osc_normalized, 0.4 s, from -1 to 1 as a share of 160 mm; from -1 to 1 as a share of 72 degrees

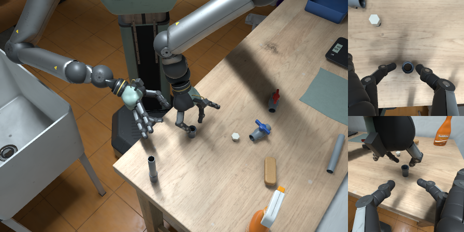R 461 46 92, 41 82 -39, 90 -43 5, 46, tips 0 -32 145, 23 101 131, 0 31 146, -23 102 129. L 503 151 68, 31 25 -92, 64 -77 0, 40, tips 0 29 145, 23 -102 130, 0 -28 147, -23 -102 129. Camera 1068 32 940, -57 5 -82, 9 100 0

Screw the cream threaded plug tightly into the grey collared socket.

[0.021, 0.055, -0.021, 0.000, 0.000, 0.000, 0.27, 0.000, 0.000, 0.000, 0.000, 0.000, 0.000, 0.000, 0.000, 0.000, 0.000, 0.000, 0.000, 0.057, 0.256, 0.145, -0.069, 0.055, 0.257, 0.37, 0.000, 0.000, 0.000, 0.000, 0.000, 0.000, 0.000, 0.000, 0.000, 0.000, 0.000, 0.000]
